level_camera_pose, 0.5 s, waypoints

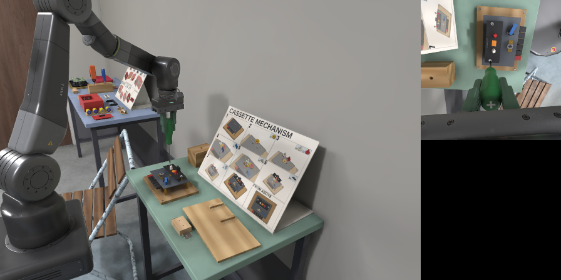R -150 388 1004, -1 100 0, -77 -1 -64, 27. Camera 607, 1 40 92, 100 -2 0
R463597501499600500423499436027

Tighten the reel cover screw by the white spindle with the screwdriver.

R463599501499600499446499416016
